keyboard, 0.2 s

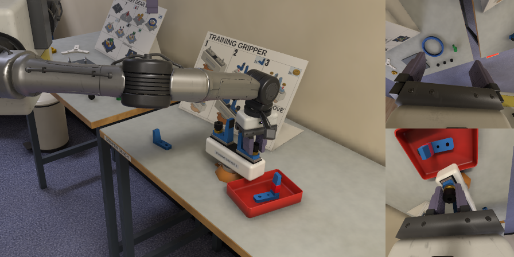R 173 615 1002, 0 100 0, -94 0 -35, 25. L -140 404 1627, 0 100 0, 6 0 -100, 94. Base. Camera 745, 1 49 87, 100 -2 0

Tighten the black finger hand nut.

R> z16
